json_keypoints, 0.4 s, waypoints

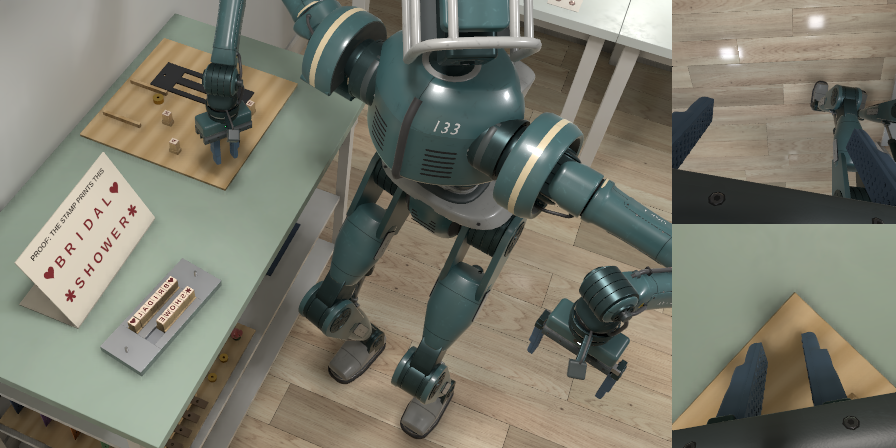R 183 -414 81, 5 3 -100, 94 -33 4, 30. L 296 433 302, 0 0 -100, 0 -100 0, 110. Base. Camera 1044 499 1456, -50 -35 -79, -63 78 5
{"right": {"points": [177.5, -417.0, 201.0, 159.5, -405.7, 80.3, 206.8, -421.9, 82.1]}, "left": {"points": [295.8, 433.2, 422.0, 295.8, 368.2, 302.0, 295.9, 498.2, 302.0]}, "base": [0.0, 0.0, 0.000]}

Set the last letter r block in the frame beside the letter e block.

{"right": {"points": [50.3, -480.2, 193.1, 26.5, -481.1, 72.9, 76.3, -476.9, 73.4]}, "left": {"points": [295.8, 433.3, 421.7, 295.8, 368.2, 301.8, 295.9, 498.2, 301.7]}}
